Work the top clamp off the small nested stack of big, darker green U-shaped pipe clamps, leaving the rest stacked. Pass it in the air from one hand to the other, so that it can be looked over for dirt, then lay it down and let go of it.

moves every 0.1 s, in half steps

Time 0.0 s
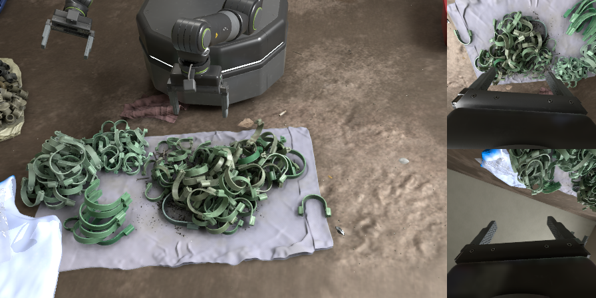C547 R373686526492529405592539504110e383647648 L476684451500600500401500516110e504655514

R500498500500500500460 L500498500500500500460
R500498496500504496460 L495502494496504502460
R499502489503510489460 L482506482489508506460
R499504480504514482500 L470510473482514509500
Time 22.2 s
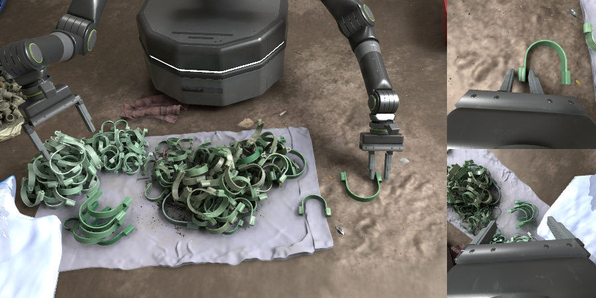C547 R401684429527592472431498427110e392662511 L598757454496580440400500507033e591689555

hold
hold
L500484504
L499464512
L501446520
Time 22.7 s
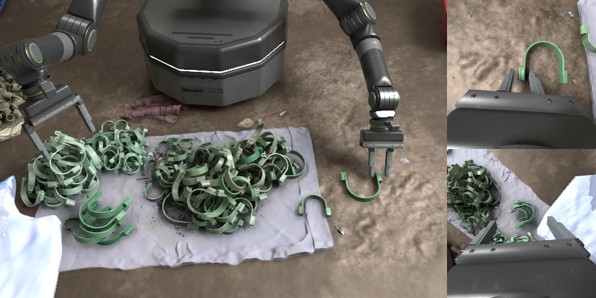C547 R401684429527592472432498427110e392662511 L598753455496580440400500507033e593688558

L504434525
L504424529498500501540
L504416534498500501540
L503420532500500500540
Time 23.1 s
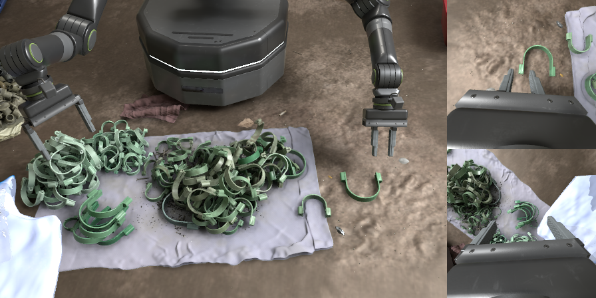C547 R401684429527592472432498427110e392662511 L599737462496580440400500507035e604677566

L503432528500500500540
L501454520500500500540
L499478507500500500540
L500496500500500500531
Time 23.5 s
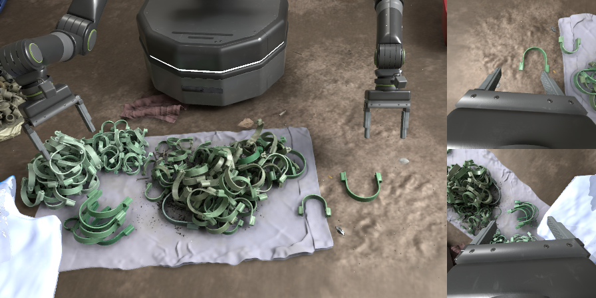C547 R401684429527592472431498427110e392662511 L599727466496580440400500507093e611666569

hold
L500498500
hold
hold
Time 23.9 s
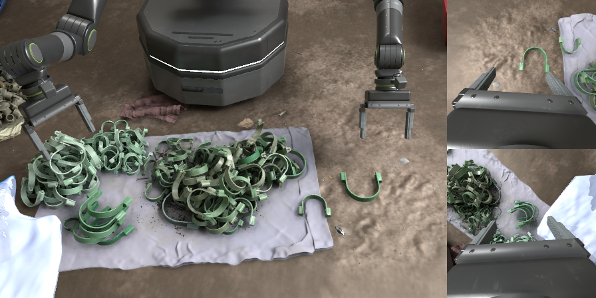C547 R401684429527592472431498427110e392662511 L599728466496580440400500507110e611667569

hold
hold
L501498502
hold
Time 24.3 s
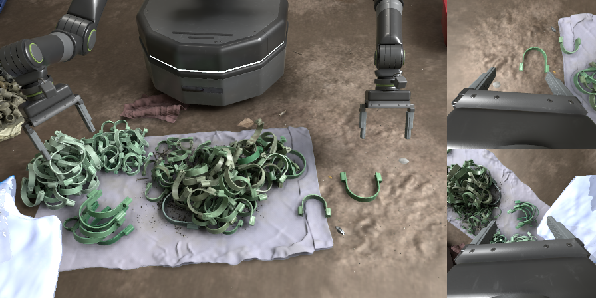C547 R401684429527592472432498427110e392662511 L599728466496580440400500507110e611667569

hold
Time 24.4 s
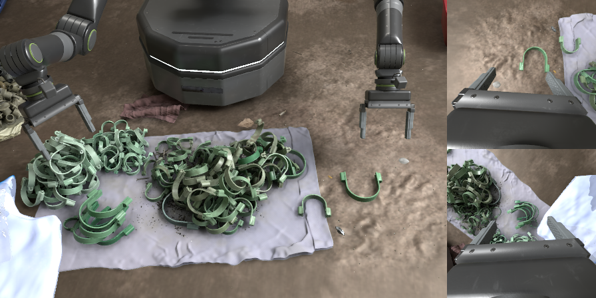C547 R401684429527592472432498427110e392662511 L599728466496580440400500507110e611667569

hold
hold
hold
hold
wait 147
done
